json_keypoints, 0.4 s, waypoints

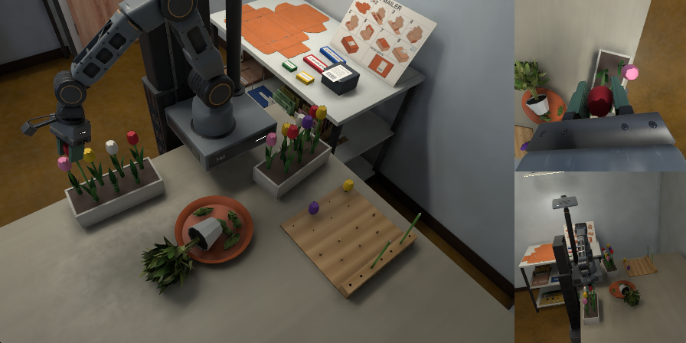R 68 -455 293, 12 -34 -93, -94 -34 0, 34. Base. Camera 895 -476 1058, -49 41 -77, 59 81 5
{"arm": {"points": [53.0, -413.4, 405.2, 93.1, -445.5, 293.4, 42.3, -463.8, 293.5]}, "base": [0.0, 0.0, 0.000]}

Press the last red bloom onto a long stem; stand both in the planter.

{"arm": {"points": [52.5, -413.7, 394.9, 89.7, -446.8, 283.2, 44.7, -463.1, 283.3]}}
